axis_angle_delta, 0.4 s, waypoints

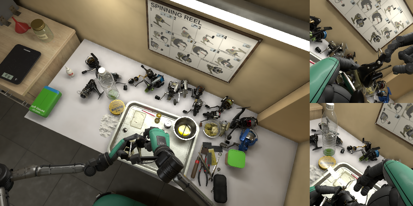R 527 1 252, -8 36 -93, 96 27 2, 17, tips 15 31 124, 24 62 125, 6 64 125, -10 41 63, -22 39 57. L 496 14 174, 20 -98 -5, -98 -20 -1, 75, tips 13 -1 125, 24 -94 125, 6 -89 125, -10 -43 55, -22 -42 51. Base. Camera 399 -78 1039, 34 12 -93, 35 -94 0

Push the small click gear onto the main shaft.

right position: 0.1 -1.3 3.2; rotation: -0.15 0.24 0.96 0.1; gripper: 1.7; thumb: 0.1 0.1 0.0; index: 0.0 0.0 0.0; middle: 0.0 -0.1 0.0; ring: 0.0 0.0 0.3; little: 0.0 0.0 0.1
left position: 0.0 0.0 0.0; rotation: 0.23 -0.83 0.50 0.3; gripper: 6.0; thumb: 0.5 -3.8 -0.4; index: -0.2 3.0 -0.1; middle: -0.1 0.9 0.0; ring: 0.0 0.0 0.1; little: 0.0 0.0 0.0
